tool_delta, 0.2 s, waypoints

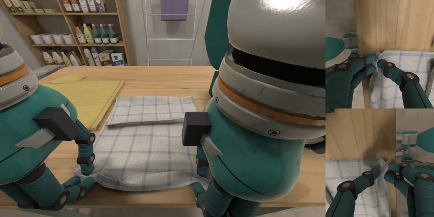R 66 192 64, 1 100 4, -3 4 -100, 10, tips 0 -8 146, 12 24 147, -12 15 147. L -129 192 71, 0 100 3, 4 -3 100, 2, tips 0 5 147, 12 -14 148, -12 -14 148. Base. Head 0 40. Camera 210, 0 64 77, 100 0 0

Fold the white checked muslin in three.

R501498505501500500490t500510496i500494498m500494498 L501501505500500500498t500498499i500508499m500507499 B500500500
